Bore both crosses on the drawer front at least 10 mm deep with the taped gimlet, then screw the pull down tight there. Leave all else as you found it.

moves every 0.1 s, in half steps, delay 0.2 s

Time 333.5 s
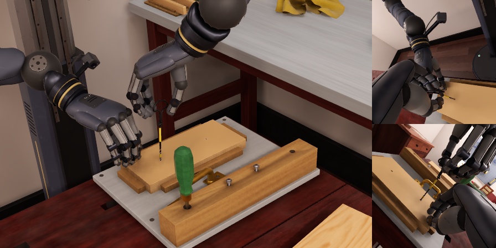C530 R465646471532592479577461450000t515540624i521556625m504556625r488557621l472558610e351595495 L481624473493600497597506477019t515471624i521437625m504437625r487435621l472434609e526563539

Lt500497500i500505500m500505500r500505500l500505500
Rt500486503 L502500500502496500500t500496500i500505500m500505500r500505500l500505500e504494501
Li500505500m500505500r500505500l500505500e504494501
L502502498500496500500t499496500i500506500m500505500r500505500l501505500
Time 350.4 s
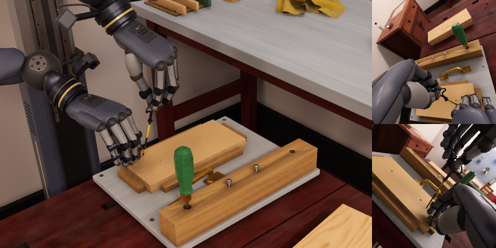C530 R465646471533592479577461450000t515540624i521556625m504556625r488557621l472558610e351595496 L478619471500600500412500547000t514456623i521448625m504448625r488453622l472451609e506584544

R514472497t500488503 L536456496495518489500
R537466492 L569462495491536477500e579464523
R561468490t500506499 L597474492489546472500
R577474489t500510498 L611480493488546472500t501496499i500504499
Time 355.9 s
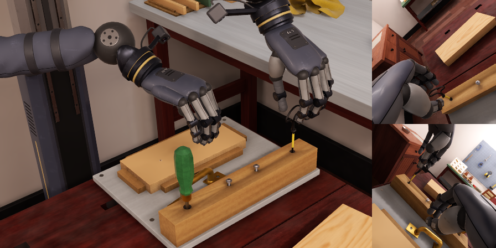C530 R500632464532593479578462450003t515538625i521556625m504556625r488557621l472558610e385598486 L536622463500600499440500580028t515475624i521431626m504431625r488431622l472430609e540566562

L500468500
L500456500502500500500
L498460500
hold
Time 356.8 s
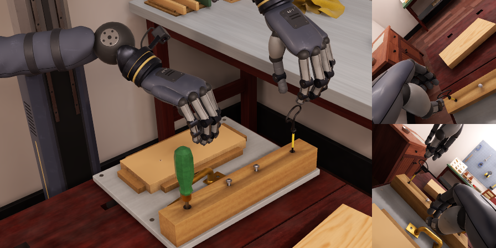C530 R500632464532593479578462450003t515538625i521556625m504556625r488557621l472558610e385598486 L536613463500600500440500580029t515475624i521431626m504431625r488430621l472429609e542561561

R461528472489524486500t500491500i500509500m500509500r500508500l500507500 L468496557493508495500t500496500i500503499m500501500
R463530472489522486500t500496500i500504500m500504500r500504500 L466526569486514493500t500498500i500504500m500503500l501503500
R481534478492516492500t500495500i500505500m500505500r500505500l500505500 L468550577482518492500t500497500m500504500r500504500l501504500
R500532484 L471564578479522490500t500497500i500503500m500505500r500505500l500505500e504524600
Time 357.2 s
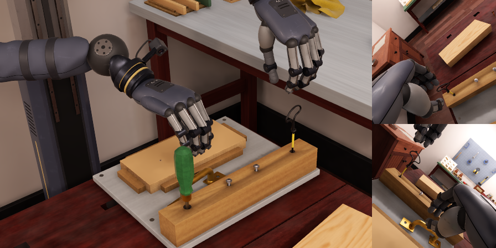C530 R495636459535589471569455443012t515533624i521560625m504560625r488561621l472563610e381601493 L532611470502600498442503581025t515473624i521433625m504432625r488433621l472430609e544562568

R508518492 L473572578477522491500i500505500m500505500l500505500e496522601
R503506495 L472572576477522491500t500497500i500505500m500505500r500505500l500505500e488522599
R500500498500500498500 L470566575479522490500t500497500i500504500m500505500r500505500l500505500e481520590
L472558568481520490500t500497500i500505500m500505500r500505500l500505500e479518579
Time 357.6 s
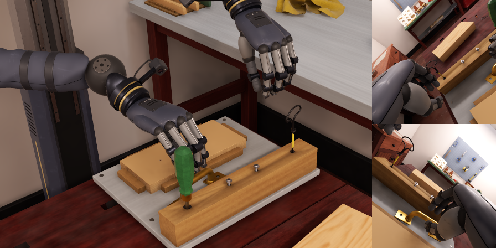C530 R494642456536587466563450440021t515529624i521565625m504565625r488566621l472568610e381603498 L526624486508598482455520587018t515470624i521437625m504437625r488437621l472435609e545568589

L477546554484516491500t500497500i500504500m500504500r500504500e479514560
R500500500 L486536538488512494500t500497500
L494520520t500496500
L499506504498502498500t500496500i500501500
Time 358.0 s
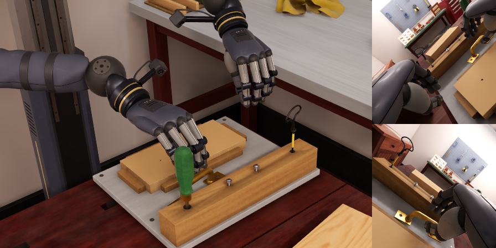C530 R493642456537586465563450440022t515528624i521565625m504565625r488566621l472568610e381603499 L520636500511594467470535589008t515467624i521443625m504443625r488443622l472441609e540571606

Lt500498499i500502499m500501499
Lt500499500i500501500m499500500
L500500500t500497499i500502499m500501499
Lt501492498i500504499m500502500
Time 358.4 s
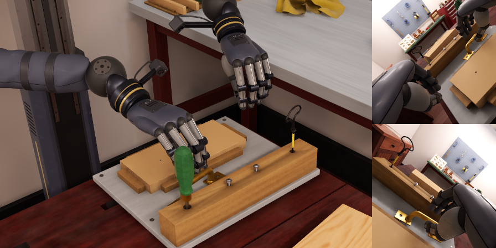C530 R494642456536587466563450440022t515528624i521565625m504565625r488566621l472568610e381603499 L519638502511593464473538589002t515462624i521445625m504445625r488444621l472442609e539572609

R502508498500502500500 Lt501487496i499506498m500503499
R505522495500504500500 Lt501490496
R508530492500504500500 Lt499504502i500498501m500498501
R510528492 Lt500506502
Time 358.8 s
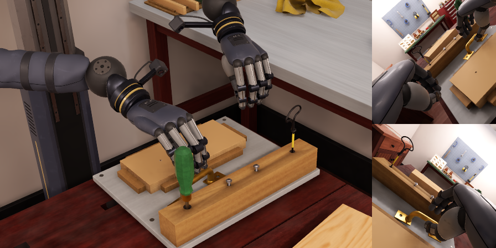C530 R494642455536587465562450440022t515528624i521565625m504565625r488566621l472568610e381603499 L519639502511593464473538589000t516457623i521447625m504447624r488444621l472442609e539572609

R508520492
R505512495 Li500499500
R501508496t500504500i500496500m500495500r500496500l500494500
hold
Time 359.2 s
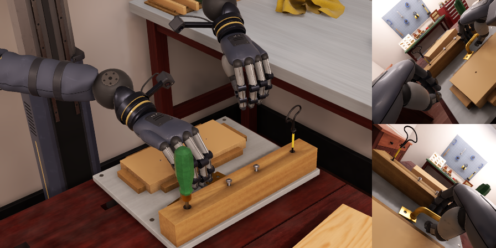C530 R496648454536587465561450439022t515528624i521565625m504565625r488566621l472568610e385603501 L519639502511593464473538589001t515461624i521445626m504445625r488444621l472442609e539572609

R500500500m500495500r500496500l500494500
Rt500503500i500496500m500495500r500496500l501494500
Rt500503500m500495500r500496500l501494500
Ri500496500m500495500r500496500l500493500
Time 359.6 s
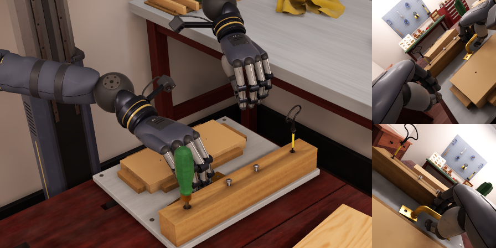C530 R496649453536586465561450439014t515532624i521562625m504560625r488562621l472562610e386603501 L519638502511593464473538589002t515462624i521445625m504445625r488444621l472442609e539572609

Rt500503500i500496500m500495500r500496500
Rt499503500i500496500m500495500r500496500
Rt499503500i500496500m500496500r500496500
Rt500504500i500496500r500495500
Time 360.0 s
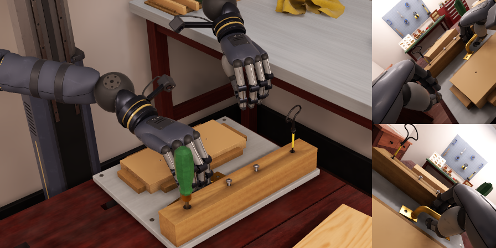C530 R496649453536586465561450439006t516535624i521557625m504554625r488557621l472554610e386603501 L519639502511593464473538589002t515462624i521445625m504445625r488444621l472442609e539572609

Rt500504500i500496500r500496500
Rt500501500r500496500l500499500
Rt501503499i499498499m500499500r500494500l500496499
Rt501507497i499497498m500498499
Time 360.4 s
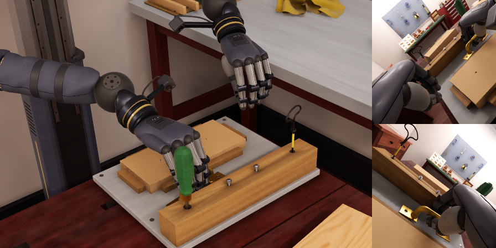C530 R496649453536587465561450439000t515538624i522553626m504551625r488553622l472553610e386603501 L519639502511593464473538589002t515462624i521445625m504445625r488444621l472442609e539572609

Rr500498500
Rt500507498i500496499m500498499
Rr500499499
hold
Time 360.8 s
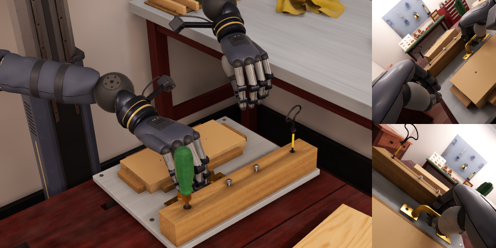C530 R496649453536587465561450439000t515540623i521553625m504549625r488548622l472550609e386603501 L519639502511593464473538589002t515462624i521445625m504445625r488444621l472442609e539572609

Rr500499499
hold
hold
R498498500
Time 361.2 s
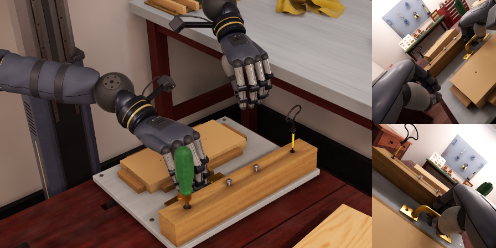C530 R496649453536587465561450439000t515540624i521552625m504548624r487549622l472550609e386603501 L519639502511593464473538589002t515462624i521445625m504445625r488444621l472442609e539572609

hold
hold
hold
R500486500 L501502514
R500472502 L505506530
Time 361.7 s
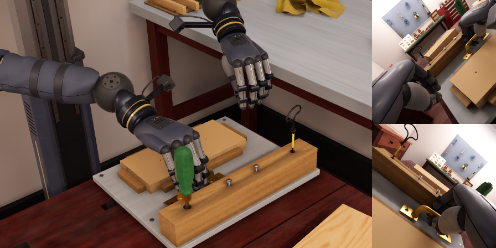C530 R496649453536587465561450439000t515540624i521552625m504548624r487549622l472550609e386603501 L519639502511593464473538589002t515462624i521445625m504445625r488444621l472442609e539572609

R498462511e489498488 L509508541
R495462522e487500495 L510508543
R491472541500504500500e486506518 L506508538
R487486560 L504506528
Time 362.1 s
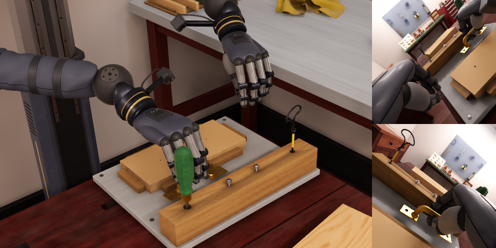C530 R496644454536586465561450439000t515540624i521552625m504548624r487549622l472550609e384603500 L520640507511593464473538589002t515462624i521445625m504445625r488444621l472442609e539571613

R485494571500504500500 L504502516
R486496573500504500500
R487498569500506500500 L500500500
R487498560
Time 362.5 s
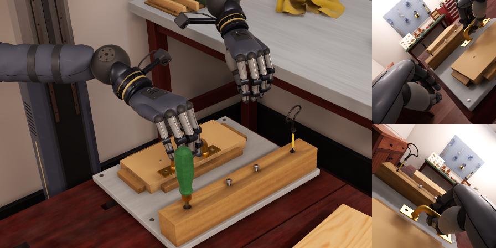C530 R493640465535587464560450437000t515540624i521552625m504548624r487549622l472550609e381605506 L521641513511593464473538589002t515462624i521445625m504445625r488444621l472442609e539568618

R491506541e493502524
R495512524500502500500e498500511 L500500500
R498510509
R500504502
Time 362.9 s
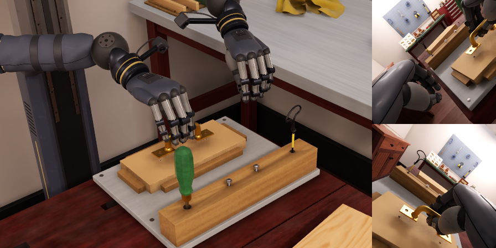C530 R490641478534586463558450436000t515540624i521552625m504548624r487549622l472550609e379606516 L521641513511593464473538589002t515462624i521445625m504445625r488444621l472442609e539568618

Rt499506498
hold
hold
R500506498502498500500
R501512496503498497500
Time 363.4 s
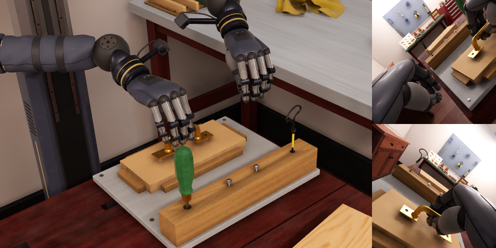C530 R490642479534587463557450435000t515540624i521552625m504548624r487549622l472550609e379606516 L521641513511593464473538589002t515462624i521445625m504445625r488444621l472442609e539568618

R501512496
R500510500
hold
hold
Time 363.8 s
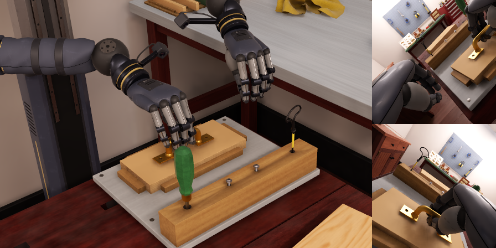C530 R491644479535587464557450435000t515540624i521552625m504548624r487549622l472550609e379606516 L521641513511593464473538589002t515462624i521445625m504445625r488444621l472442609e539568618

hold
hold
R500498500
R500496500
R500496500500502500500
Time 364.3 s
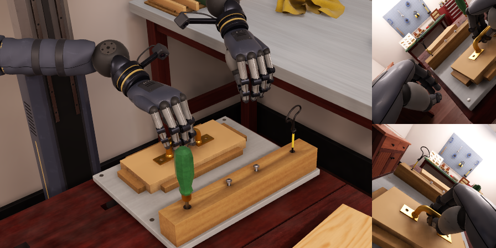C530 R491645479535587464557450435000t514540624i521552625m504548624r487549622l472550609e379606516 L521641513511593464473538589002t515462624i521445625m504445625r488444621l472442609e539568618

R498496500
R498500500500502500500
R500502500
R500502500
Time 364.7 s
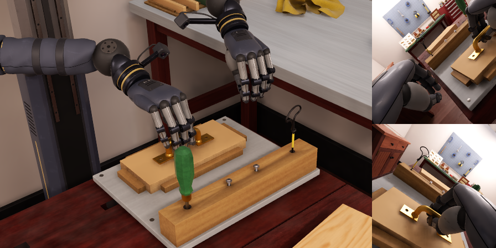C530 R491644479535587464557450434000t514540624i521552625m504548624r487549622l472550609e379606516 L521641513511593464473538589002t515462624i521445625m504445625r488444621l472442609e539568618

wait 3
Rt500504499i499496498
hold
R500502500
hold
hold
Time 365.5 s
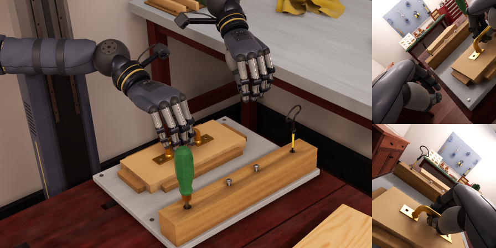C530 R490645479534587464556450434000t514540624i521551625m504548624r487549622l472550609e379606517 L521641513511593464473538589002t515462624i521445625m504445625r488444621l472442609e539568618

Ri500498499
Rt500503499
Rt500501500i500499500
Rt500499500i500501500m500501500r500501500l500501500
Rt500498500i500502500m500502500r500502500l499502500
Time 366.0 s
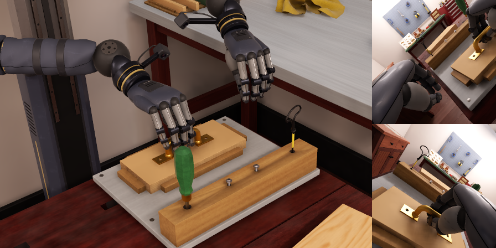C530 R490645479534587464556450434000t514540624i521552625m504548624r487548621l472550609e379606517 L521641513511593464473538589002t515462624i521445625m504445625r488444621l472442609e539568618

Rm500502500l500502500
hold
Rt500497500i500503500m500507500r500508500l500508500
Rt500498500i500504500r500508500l500506500
Ri500504501m500506501l501507500
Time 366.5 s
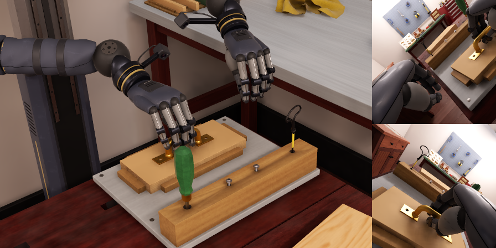C530 R490645479534587464556450434000t514538624i521553625m504550624r487550621l471552609e379606517 L521641513511593464473538589002t515462624i521445625m504445625r488444621l472442609e539568618

Rm500503501
Rt501497501i500503501m500504501r500504500l501505500
hold
Ri500502500
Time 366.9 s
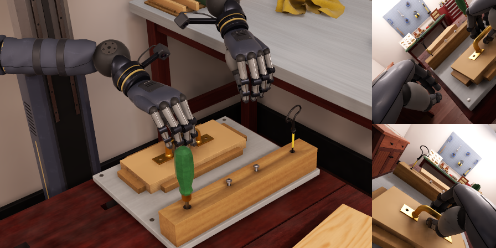C530 R490645479534587464556450434006t514536624i521558625m504557625r487558621l472559609e379606517 L521641513511593464473538589002t515462624i521445625m504445625r488444621l472442609e539568618

hold
Rt500495500i500503500m500503500r500502500l500503500
Rt500489500i500507500m500507500r500507500l500507500
Rt500488500
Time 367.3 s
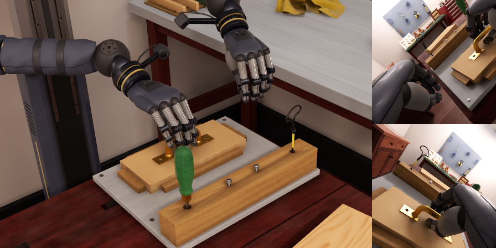C530 R490645479534587464556450434010t515535624i521560626m504560626r487561621l472563609e379606517 L521641513511593464473538589002t515462624i521445625m504445625r488444621l472442609e539568618

R498500500t500488500
Rt500489501
Rt500490501
R498502500
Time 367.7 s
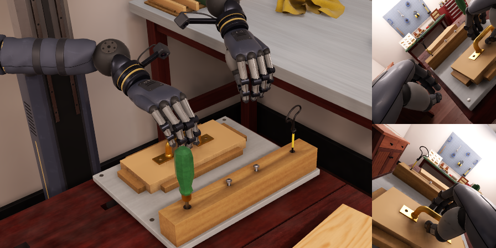C530 R490644479534587464556450434024t515528623i521567626m504567626r487568621l472569609e379606517 L521641513511593464473538589002t515462624i521445625m504445625r488444621l472442609e539568618

R495494505t500491502
R490486510
R487472515
R485462516t500502500
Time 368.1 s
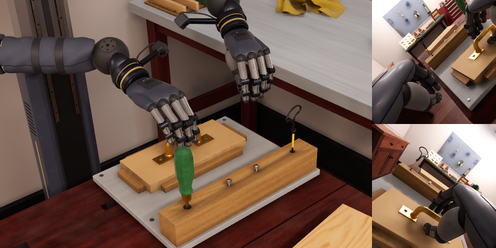C530 R490643479534587464556450434030t515522624i521567626m504567626r487568621l472570609e379606517 L521641513511593464473538589002t515462624i521445625m504445625r488444621l472442609e539568618

R488472511t500506500
Rt500507500
hold
R502500500
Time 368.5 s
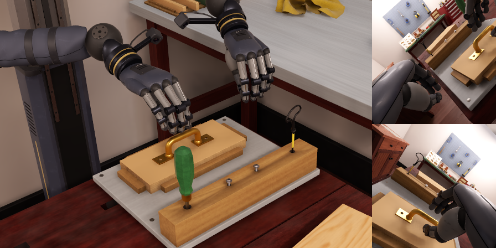C530 R487637482534587464556450434029t515523625i521567626m504567626r487568621l472570609e376606518 L521641513511593464473538589002t515462624i521445625m504445625r488444621l472442609e539568618

hold
hold
hold
R500498500
